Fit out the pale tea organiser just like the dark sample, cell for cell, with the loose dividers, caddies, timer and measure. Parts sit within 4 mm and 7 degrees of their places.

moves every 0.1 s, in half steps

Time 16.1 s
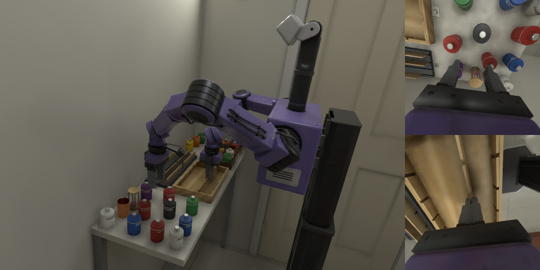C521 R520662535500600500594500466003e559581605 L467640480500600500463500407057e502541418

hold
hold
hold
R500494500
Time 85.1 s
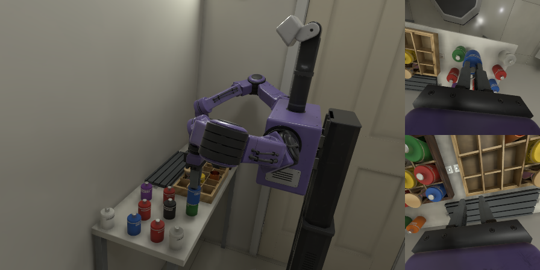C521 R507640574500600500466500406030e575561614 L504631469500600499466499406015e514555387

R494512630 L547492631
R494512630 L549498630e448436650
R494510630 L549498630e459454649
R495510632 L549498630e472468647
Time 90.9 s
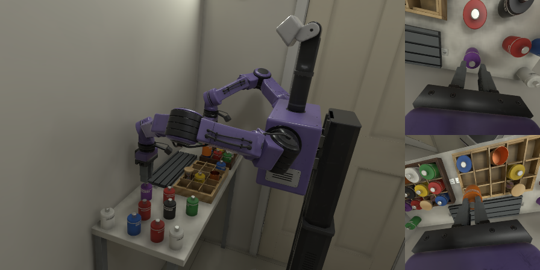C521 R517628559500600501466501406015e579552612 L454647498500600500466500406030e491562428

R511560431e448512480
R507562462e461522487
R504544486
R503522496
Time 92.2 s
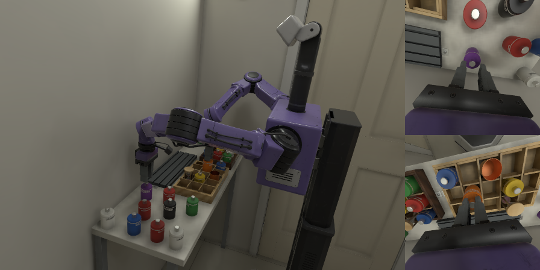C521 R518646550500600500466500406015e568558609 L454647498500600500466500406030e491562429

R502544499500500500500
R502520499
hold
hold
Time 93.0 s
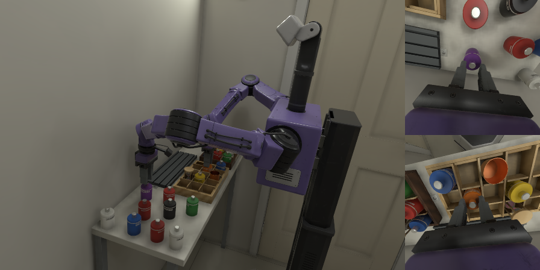C521 R519651550500600500466500406030e567562609 L454650498500600500466500406030e490563429

R498440510500504500500 L503522501500500500479
R498414535502514499500e547462516
R499406562502526499500e564466523 L503494501
R497432576502532499500e563480525 L505472504
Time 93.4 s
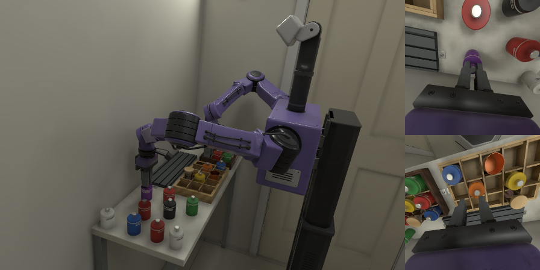C521 R518638555500600501459501409030e574556611 L455653498500600500466500406015e490564430

R497464579502532499500e552492522 L509444513e506476494
R497490579504530498500e542504519 L528428531e507464505
R496498577504530498500 L548428552e510460522
R496502577504532498500 L565438572e510460540
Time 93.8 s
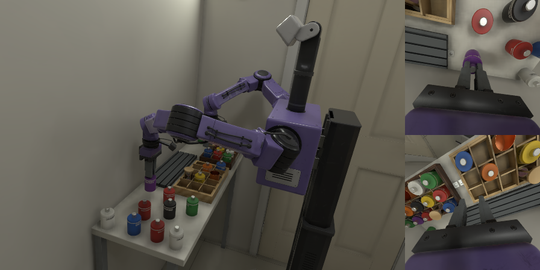C521 R517634569501600502442502419030e583555615 L459642503500600500466500406015e491559431

R497508579502532499500 L575448582e510464553
R497512579503532501500 L578458587e512468561
R497512579503532501500 L579460589e514472565
R496510577504532500500 L581460588e518472568
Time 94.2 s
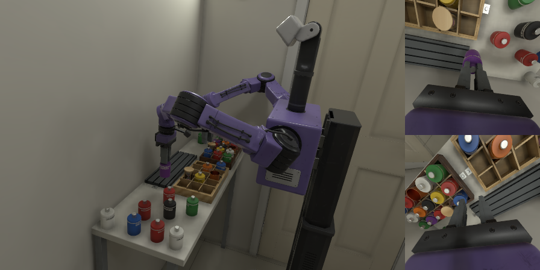C521 R517635584501600503427503432030e589558618 L472634518500600500466500406015e494553441

R496510577504530500500 L581460588e521474570
R496510577503530501500 L580460587e524476571
R498512578503530501500 L578460587e528480574
R496512577503532501500 L580464587e531484574
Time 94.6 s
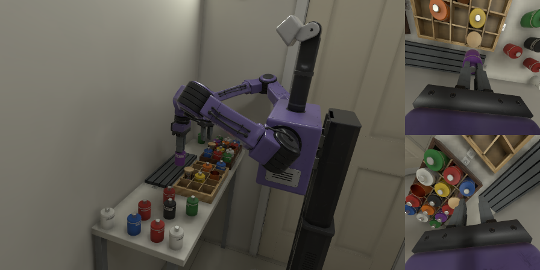C521 R516637598502600504415503447030e592560619 L487627534500600500466500406015e498548454

R496512577504532500500 L580470587e534490577
R496510577503532501500 L575490582e533500575
R496510577504530503500 L569514574e531512572
R496510577504530503500 L553546558e520526559
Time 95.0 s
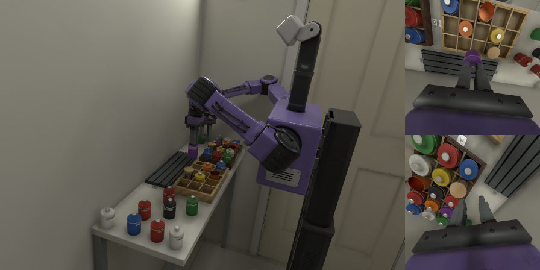C521 R515639612502600505406504466030e594562620 L501624549500600500466500406015e504548468

R496512577505530502500 L535568540e511536546
R496510577503532501500 L518574520e501536531
R495510575503532501500 L506566506e496532518
R495510575504532503500 L500542500
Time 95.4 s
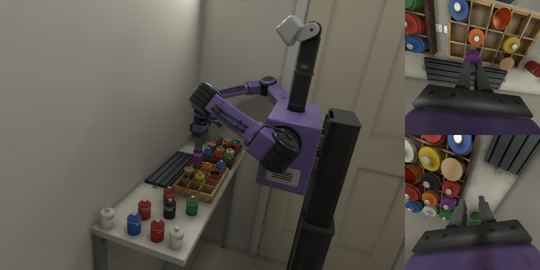C521 R514641626503600506401504485030e593563620 L506636555500600500466500406015e505554475

R497512576505530502500
R497510576505530502500
R497510576504530503500
R496510573504530503500
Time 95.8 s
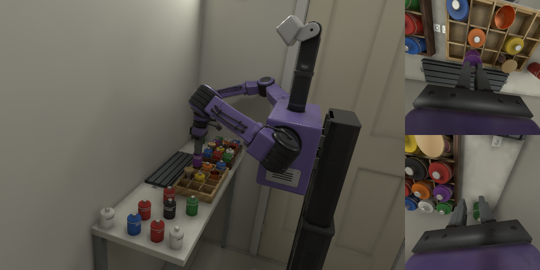C521 R514643638503600508400503502030e591564620 L506639555500600500466500406015e505555476

R496510573504530503500
R495510571504528503500
R496510570504528503500e473518496
R495508568504528503500e472520494
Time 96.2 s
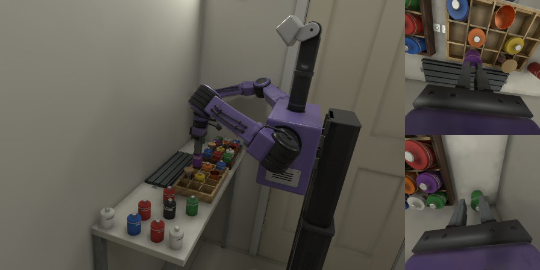C521 R513646653503600508403502522030e586566619 L506639555500600500466500406015e505555475

R497508563504526503500e472520494
R497504542
R499502519503508501500
hold
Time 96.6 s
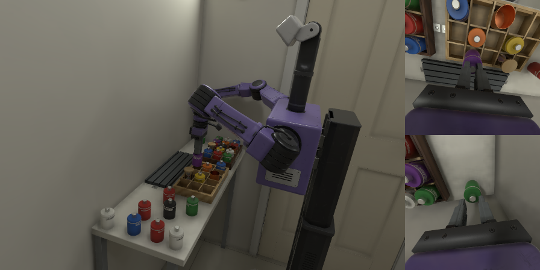C521 R513647662504599509406500534030e582569618 L506639555500600500466500406015e505555475

R500498500
hold
L502500499
L502506499
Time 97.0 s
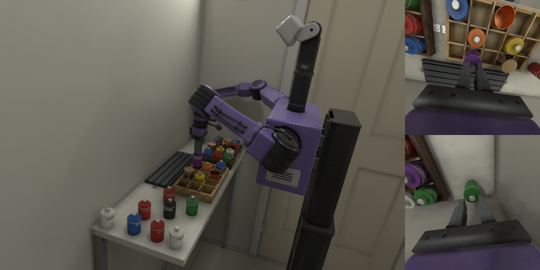C521 R513647662504599510406500534030e582568618 L506639555500600500466500406015e505555475

L502514499
L502534499
L500550500
L500560500
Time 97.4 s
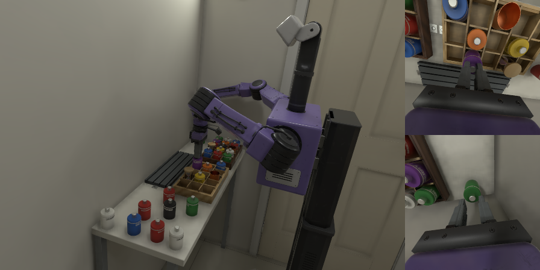C521 R513647662504599510406500534030e582568618 L506645555500600500466500406015e505557477

L500556500e497530511
L500536500e497522506
L501516497e496512502
hold
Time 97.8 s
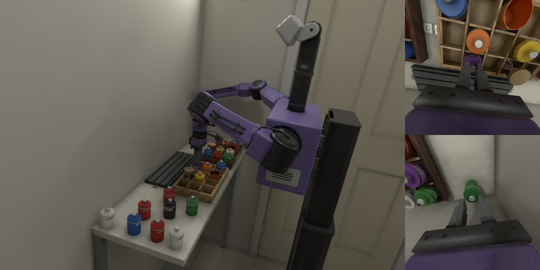C521 R513647662504599510406500534030e582568618 L506651555500600500466500406015e505561478

hold
L500500500
L500500500500500500515
hold
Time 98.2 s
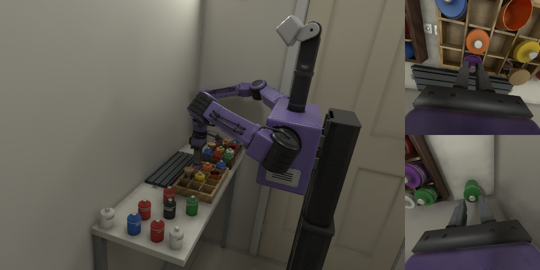C521 R513647662504599510406500534030e582568618 L506651554500600500466500406030e505561478

L500500500
hold
L500496500
L499472498
L495442491
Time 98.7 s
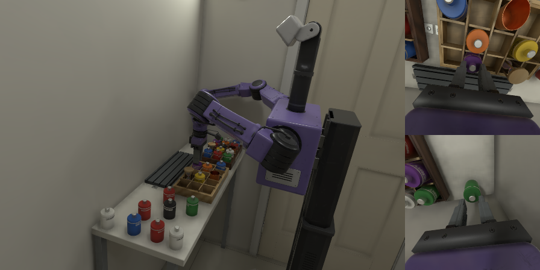C521 R512647662504599510406500534030e582568618 L506649554500600500466500406030e505561478

L488418473e493448461
L479412448e483444439
L465436421e474454421
L456470401e468468406
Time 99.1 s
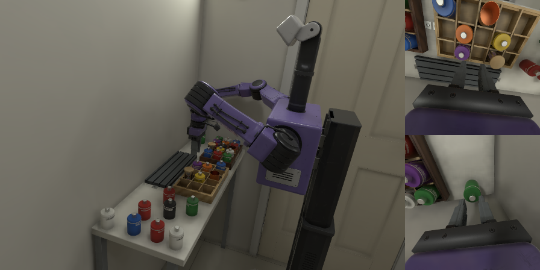C521 R513647662504599510406500534030e582568618 L501635545500600501466500406030e502551468

L451502390e468482402
L449518387e470492401
L451528386e475500402
L451530386e480506402
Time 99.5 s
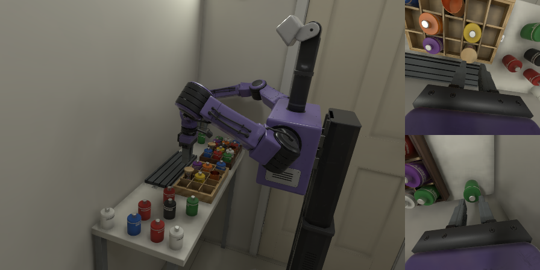C521 R512647662504599510406500534030e582568618 L493637527500600501466501406030e497549450

L451530386e484510402
L451530386e489514402
L451532386e494516404
L453530391e499520410
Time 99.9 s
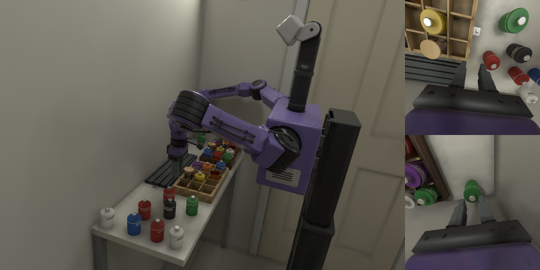C521 R513647662504599510406500534030e582568618 L483644504500600501466501406030e494551431

L461524410e504518423
L470520430e506516443
R500500500 L483512459
hold
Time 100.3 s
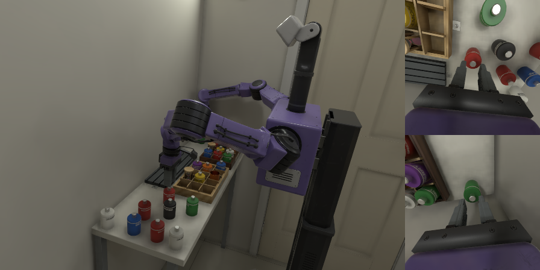C521 R512647661504599510406500534030e582569618 L478647493500600501466501406030e495554420

L498500496
hold
hold
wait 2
L500524500
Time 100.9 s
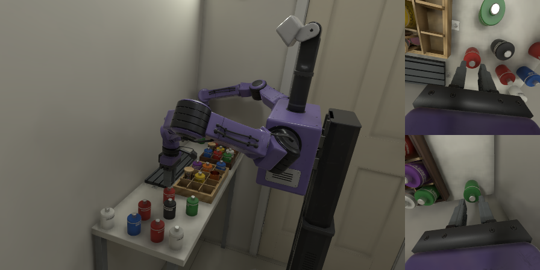C521 R512647662504599510406500534030e582569618 L478647493500600500466500406030e495554420

L501546502
L501544502
L500522500
hold
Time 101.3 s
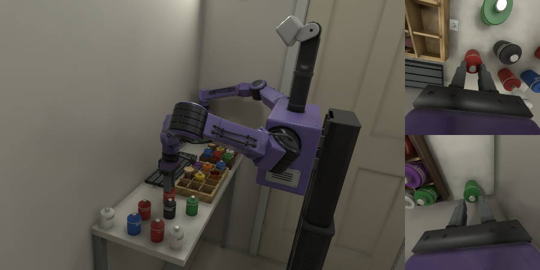C521 R512647662504599510406500534030e582569618 L478653493500600500466500406030e494556422

hold
hold
L500500500500500500479
hold
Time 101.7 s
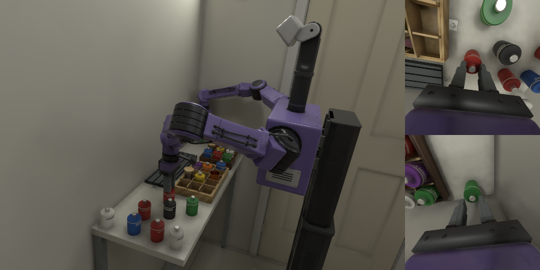C521 R512647662504599510406500534030e582569618 L478653493500600500466500406018e494556422

hold
hold
L501496502
L504472503e504490495
L509442509e510476490
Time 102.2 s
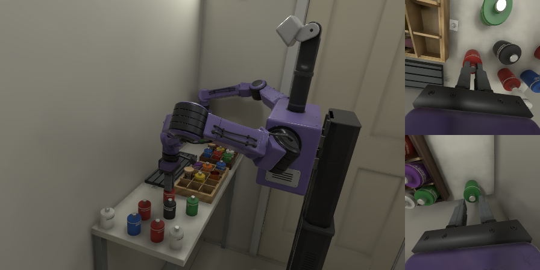C521 R512647662504599510406500534030e582569618 L478652493500600500466500406015e494556421

L524420524e514462501
L542416541e515454519
L561428560e513454545
L574444576e510460561
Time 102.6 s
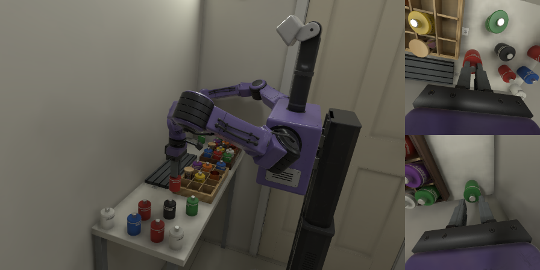C521 R512647661504599510406500534030e582568618 L485638499500600500466500406015e497548424

L583458583e510464574
L584462585e515466578
L585464584e518468581
L585464584e523472581
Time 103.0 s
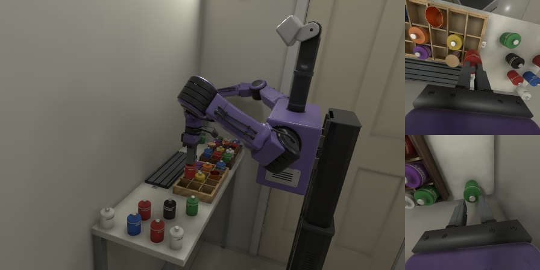C521 R512647662504599510406500534030e582568618 L500631514500600499466499406015e499541438

L586464585e525476582
L586464585e530478582
L585466584e533482582
L584474582e537488582
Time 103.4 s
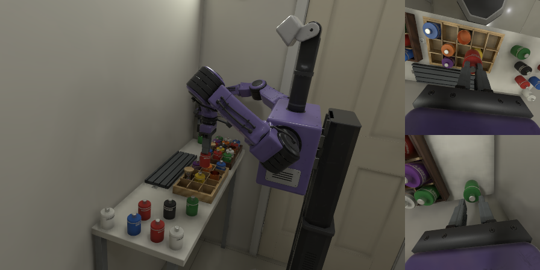C521 R512647662504599510406500534030e582568618 L515624530500600499466499406015e504537453

L580494578e535498583
L572518571e532510581
L554548555e520524571
L536570538e510534558
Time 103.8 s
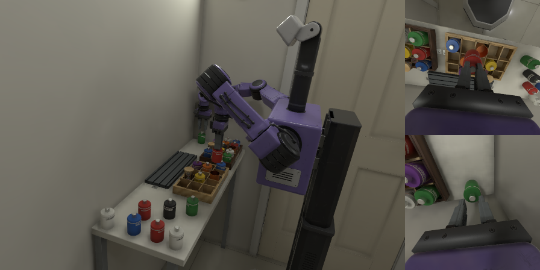C521 R513647662504599510406500534030e582568618 L529626543500600499466499406015e510538468

L518574520e502534542
L506566508e499530528
L501540502
L499518498
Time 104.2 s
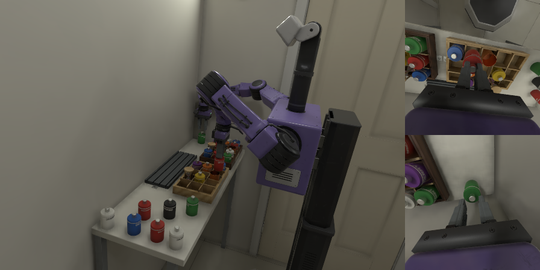C521 R512647662504599510406500534030e582569618 L531638545500600500466500406015e511544474

hold
hold
hold
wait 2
L500526500
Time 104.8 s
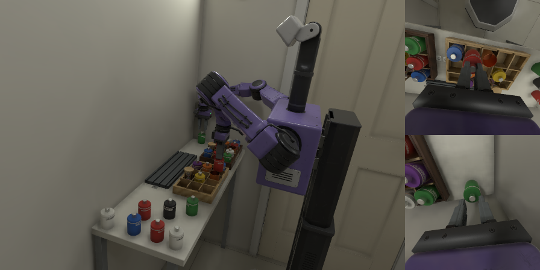C521 R512647662504599510406500534030e582569618 L531638545500600500466500406015e511544474

L500554500
L500570500e494536523
L498566501
L499544498
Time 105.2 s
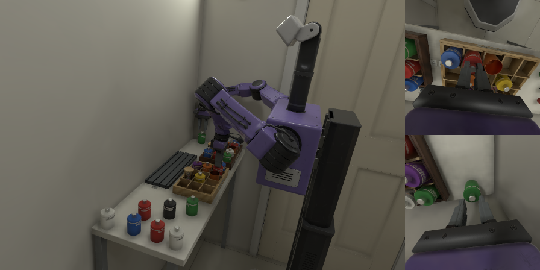C521 R512647662504599510406500534030e582569618 L531650546500600500466500406015e510549478

hold
hold
hold
hold
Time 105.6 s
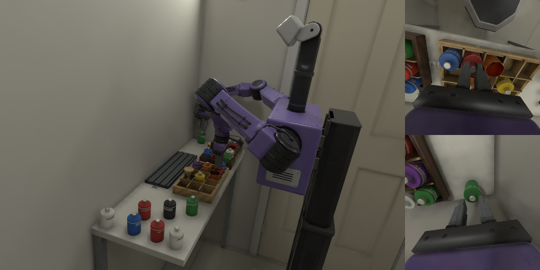C521 R513647662504599510406500534030e582569618 L531651545500600500466500406015e510550478

R501524502 L500502500500500500515
R503544501 L499496498
R503542501 L497472499
R503520501500500500479 L493440495
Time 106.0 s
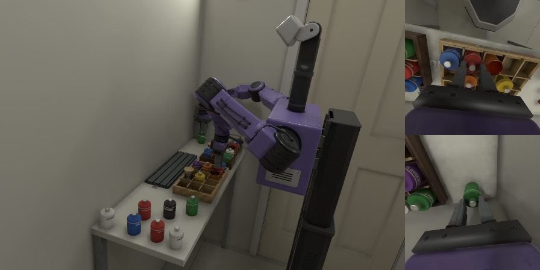C521 R513653662504599510406500534029e580571618 L531649545500600500466500406030e510549478

L478416480e491456453
R501494497 L461408462e482454432
R499468494 L439428442499500503500e474464417
R499440485 L422456426e469476408
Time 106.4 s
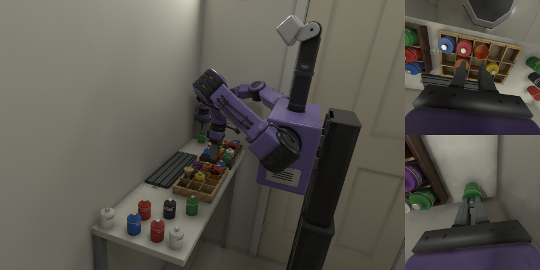C521 R513650661504599510406500534015e581570618 L523634538499600501466500406030e508541467

R499420460 L410484416499500503500e465490405
R497418431 L406502412e466498407
R497434402 L407512411499500503500e469506408
R497454384 L406516412e473512410
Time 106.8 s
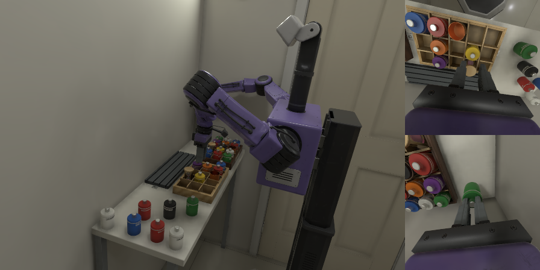C521 R512637649503599510406499534015e587562619 L506634523498600501466500406030e501540450

R499468374e527474499 L406516412500500504500e477516410
R497472370e517476498 L406516412e483518409
R498474369 L407516414e487522412
R498474369 L407516414499500503500e492524416
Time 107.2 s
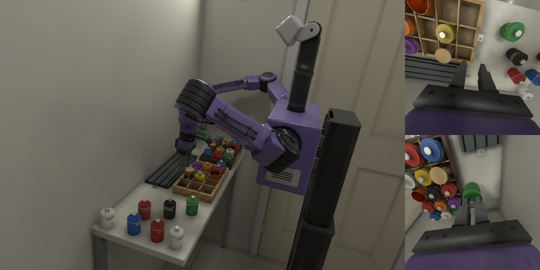C521 R512632626503599510406500534015e591557618 L489637507496600502466500406030e498544433

R498474369 L407514414e495526419
R497474370 L407514414500500504500e500526423
R497474370 L408516413e503528428
R497474370 L408516413500498504500e505530432
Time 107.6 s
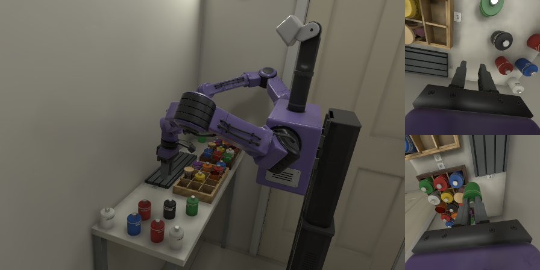C521 R511627603504599510406500534015e589551615 L472640492495600502466500406030e497549419

R498474368 L407514414e506532438
R498474369e459436449 L406514412500500504500
R499488374e452422431 L407514414
R499504383e449420416 L408516413502500504500
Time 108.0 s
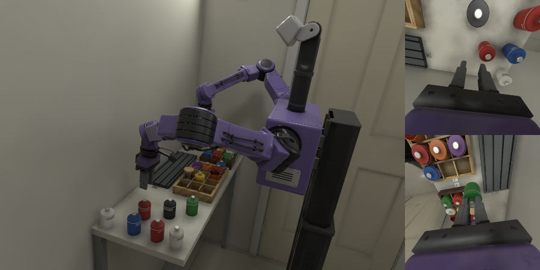C521 R511624580504599510406500534015e582541607 L455642476493600503466500406030e498555408

R498536403e444440421 L407516414
R499562430e444462428 L407514414
R499572460e449480446 L407514416500500504500
R500566482e458492459 L412514420
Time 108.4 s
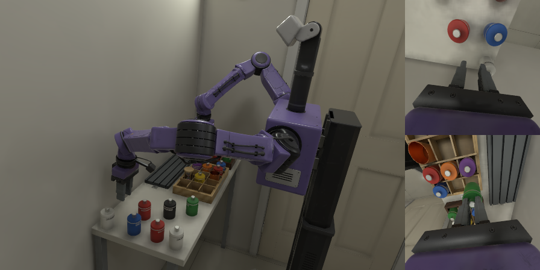C521 R510634568504599510406500534015e572532594 L438645460492600504466501406030e499561403

R499544494e476498476 L425510431
L442508447499500503500
L466502470
L485500490
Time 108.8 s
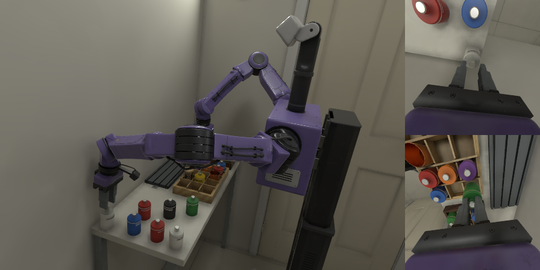C521 R510638567504599510406500534015e568532591 L429647452491599504466500406030e498564403

hold
hold
hold
R502526499e484498483
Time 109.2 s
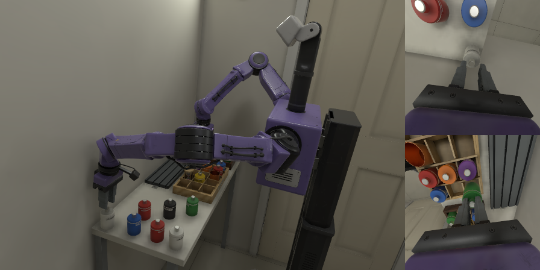C521 R510638567504599510406500534015e568532591 L429647452490599504466500406030e498564403

R502552499e466500466
R503570501e456504455
R498564501e459508461
R500542500e472506474
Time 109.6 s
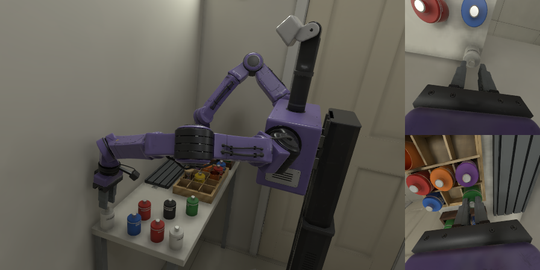C521 R510650567504599510406501534015e561533584 L429647452490599504466500406030e498564403

R500518500e489502488
Re498500496
R503500501
hold
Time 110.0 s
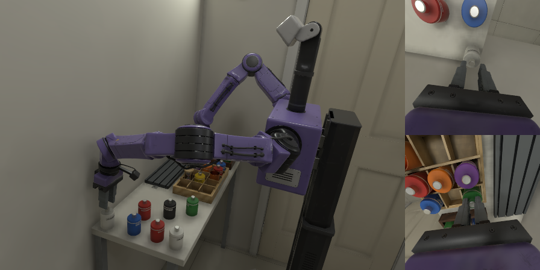C521 R511651567504599510406500534015e560533583 L429647452490599504466500406030e498564403

R500500500500500500515 L500504500
L501524502
R500496500 L500542504
R501472502 L500538504
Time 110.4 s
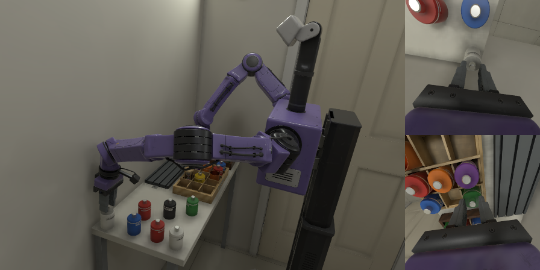C521 R511651567504599510406500534030e560533583 L429651452490599503466500406030e497565404

R499446507 L499520503501500502479
R502424529498500501500
R506422554496500502500e568478543 L503494501
R508446584494500501500e567496562 L504468503
